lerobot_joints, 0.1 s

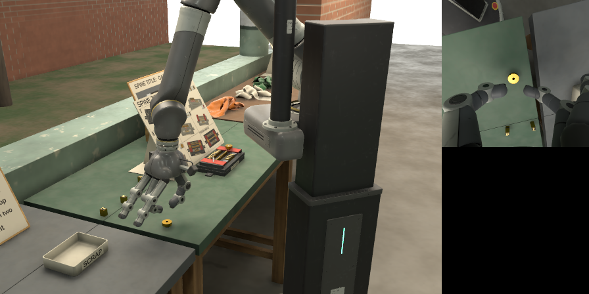R joints -87 36 5 125 -7 17 -32, 42 444 856, -4 7 -100, -51 86 8, 29, tips 0 -27 158, 30 124 157, 0 25 160, -30 124 157. Torso joints 815. Base. Camera -1080 676 1462, 88 -31 -35, -33 -94 0
{"j1.pos": -86.8, "j2.pos": 36.2, "j3.pos": 4.7, "j4.pos": 125.1, "j5.pos": -7.0, "j6.pos": 17.0, "j7.pos": -31.7, "grip.pos": 19, "thumb_x.pos": 0.0, "thumb_y.pos": -27.3, "thumb_z.pos": 157.7, "index_x.pos": 30.3, "index_y.pos": 124.4, "index_z.pos": 156.8, "middle_x.pos": 0.0, "middle_y.pos": 25.3, "middle_z.pos": 160.3, "ring_x.pos": -30.3, "ring_y.pos": 124.4, "ring_z.pos": 156.8, "t1.pos": 815.4, "forward.pos": 0.0, "left.pos": 0.0, "turn_left.pos": 0.0}

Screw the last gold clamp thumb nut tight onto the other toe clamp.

{"j1.pos": -86.2, "j2.pos": 38.1, "j3.pos": 5.4, "j4.pos": 124.5, "j5.pos": -7.5, "j6.pos": 15.8, "j7.pos": -32.7, "grip.pos": 20, "thumb_x.pos": 0.0, "thumb_y.pos": -27.8, "thumb_z.pos": 158.1, "index_x.pos": 30.3, "index_y.pos": 124.5, "index_z.pos": 156.7, "middle_x.pos": 0.0, "middle_y.pos": 25.6, "middle_z.pos": 160.2, "ring_x.pos": -30.3, "ring_y.pos": 124.5, "ring_z.pos": 156.8, "t1.pos": 815.5, "forward.pos": 0.0, "left.pos": 0.0, "turn_left.pos": 0.0}
